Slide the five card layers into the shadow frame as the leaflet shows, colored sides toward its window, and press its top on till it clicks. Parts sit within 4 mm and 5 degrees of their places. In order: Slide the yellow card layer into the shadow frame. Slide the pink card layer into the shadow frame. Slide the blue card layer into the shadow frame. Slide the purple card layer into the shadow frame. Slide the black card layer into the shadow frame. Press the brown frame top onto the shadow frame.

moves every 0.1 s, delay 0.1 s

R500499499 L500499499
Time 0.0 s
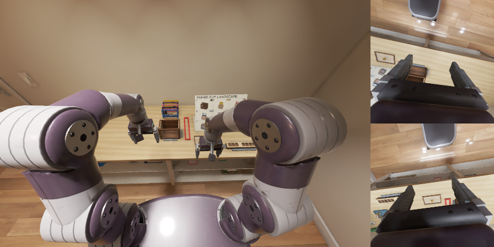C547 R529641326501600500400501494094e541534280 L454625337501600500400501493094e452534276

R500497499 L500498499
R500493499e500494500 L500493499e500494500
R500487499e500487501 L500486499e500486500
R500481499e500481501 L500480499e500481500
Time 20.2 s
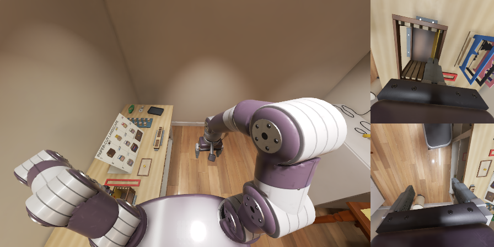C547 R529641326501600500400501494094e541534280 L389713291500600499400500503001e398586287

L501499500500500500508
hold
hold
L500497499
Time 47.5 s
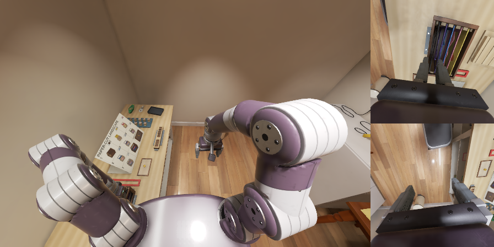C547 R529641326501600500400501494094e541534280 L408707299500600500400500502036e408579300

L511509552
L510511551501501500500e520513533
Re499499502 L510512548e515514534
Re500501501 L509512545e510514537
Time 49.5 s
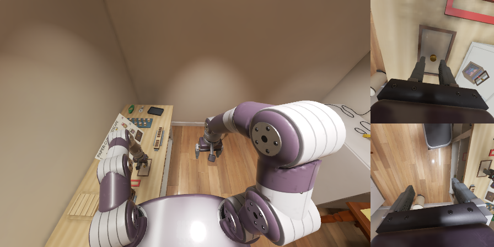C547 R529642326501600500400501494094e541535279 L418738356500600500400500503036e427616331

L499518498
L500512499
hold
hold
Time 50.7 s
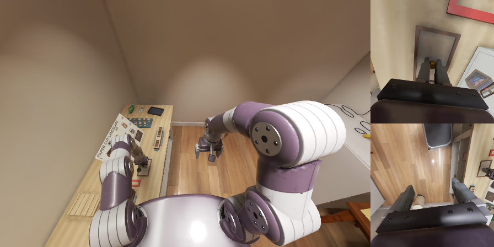C547 R529642325501600499400501494094e541535278 L418743356499600500400499502017e427620330

L500462497
L499453493
L495453483
L490459471
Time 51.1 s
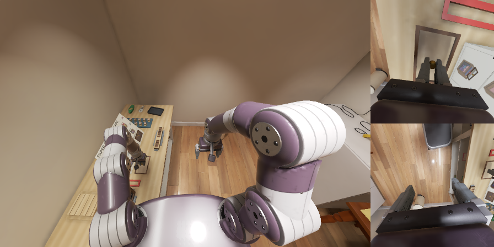C547 R529642325501600499400501494094e541535278 L417725352499600501400499502017e426601329

L486465463
L485469458
L485473455
L485478453
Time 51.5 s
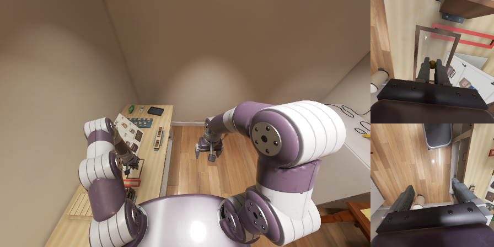C547 R529642326501600499400501494094e541535279 L411711336499600501400499502017e418585322

L485483451
Re500499500 L485488450e481487467
Re500499501 L485492449499501500500e486493458
Re500499501 L485495448e489497453
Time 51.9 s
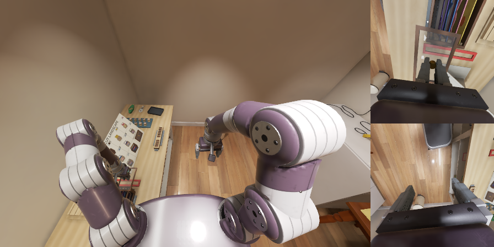C547 R529641326501600499400501494094e541534279 L404706315500600501400500502017e410579308

Re500499501 L486497447e491499453
Re500499501 L486499448e491501454
Re500499501 L488504457e493506462
Re500498500 L492510470e496512474
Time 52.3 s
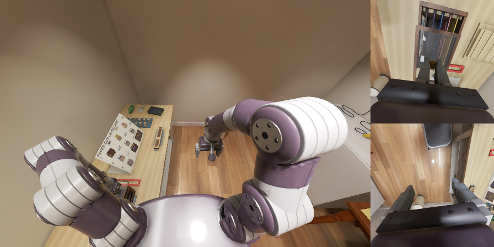C547 R529641326501600500400501494094e541534280 L398706295500600501400500503017e405579290

Re500498500 L496509483e500511485
L499504493e501505494
Le501501498
hold
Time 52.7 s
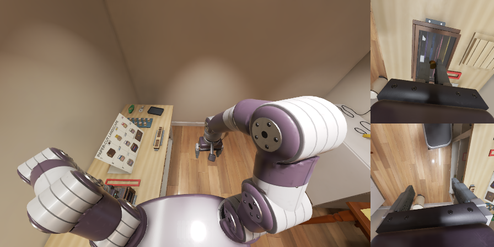C547 R529641326501600500400501494094e541534280 L397709291500600500400500503017e405582286

hold
L501500501502500503500
L502502501504500505500
L503502500503500504500
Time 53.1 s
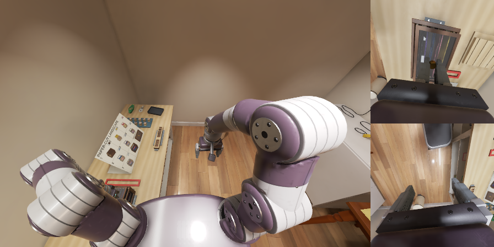C547 R529641326501600499400501494094e542534280 L398710291496600503400496503017e410583283

L503502499
L503502498
L503501498
L502500498499500499500
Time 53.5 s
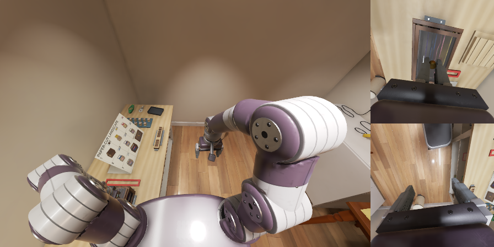C547 R529641326501600500400501494094e541534280 L398711291495600504400495503017e412585282

L501501499498500497500
L501503499497500496500
L501503500498500497500
L501501500
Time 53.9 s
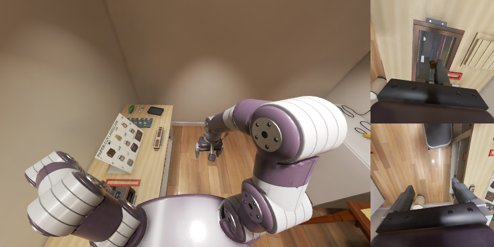C547 R529641326501600500400501494094e541534280 L399712291500600500400500503017e407585286

L501499500500500500500
L501499499
hold
hold
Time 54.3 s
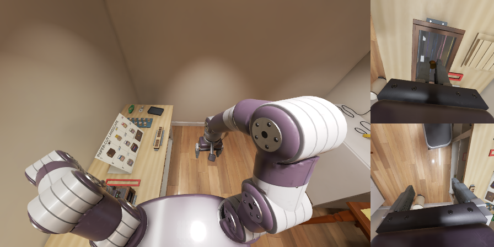C547 R529641326501600500400501494094e541534280 L398713291500600500400500503017e406586286

L501501499
L501503499
L501504500
L501506500
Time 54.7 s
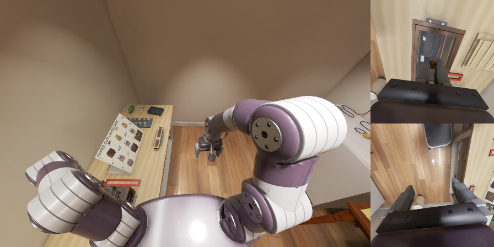C547 R529641326501600500400501494094e541534280 L398713291499600500400499503017e406586286

L500508500
L500510500
hold
hold
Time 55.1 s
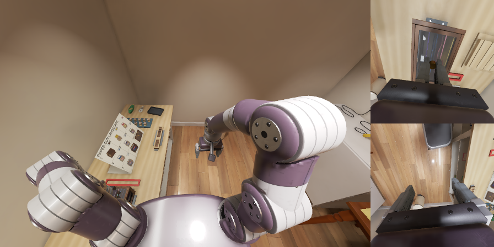C547 R529641326501600500400500494094e540534280 L397714291500600500400500503017e405587287

L501503499
L501499499500500500519
L501497499
hold
hold
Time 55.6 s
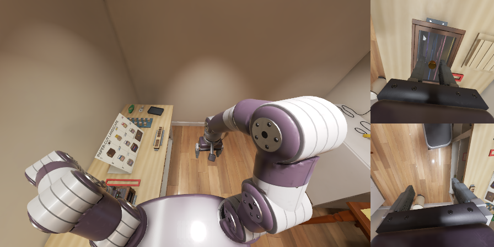C547 R529641326501600500400501494094e542534280 L399713291500600500400500503036e407586286

L501497500500500500507
L501486500
L501472499500500500514
L504459497
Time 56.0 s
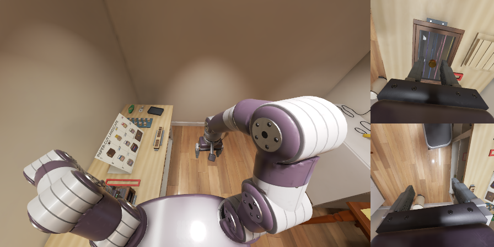C547 R529641326501600500400501494094e541534280 L398709291500600500400500503056e407580286

L507452495500500500513
L510457493
L511468493
L507483495
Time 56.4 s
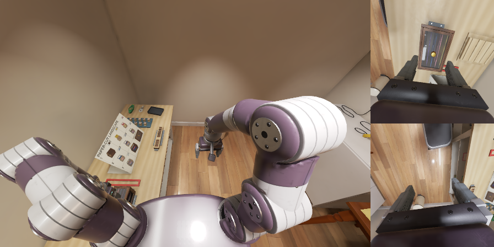C547 R529641326501600500400501494094e541534280 L401691289499600501400499503070e410562283

L503494498
hold
hold
hold
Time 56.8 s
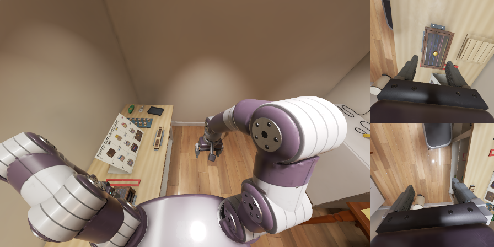C547 R529641326501600500400501494094e541534280 L402688288500600500400500503070e410561283

hold
hold
hold
hold
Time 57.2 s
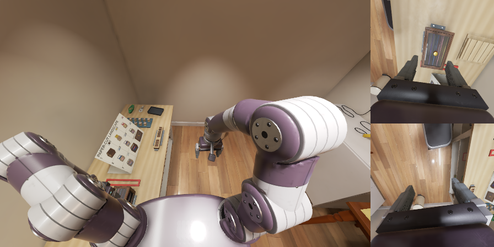C547 R529641326501600500400501494094e541534280 L402688288500600500400500503070e410561283

hold
hold
hold
hold
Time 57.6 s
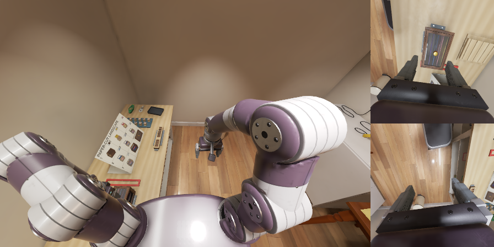C547 R529641326501600500400501494094e541534280 L402688288500600500400500503070e410561283

hold
hold
hold
hold
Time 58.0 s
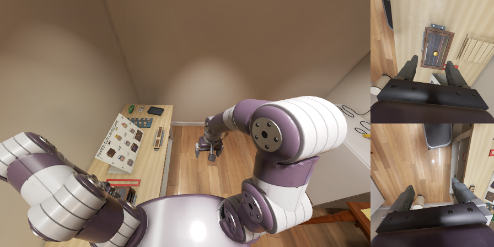C547 R529641326501600500400501494094e541534280 L402688288500600500400500503070e410561283

done
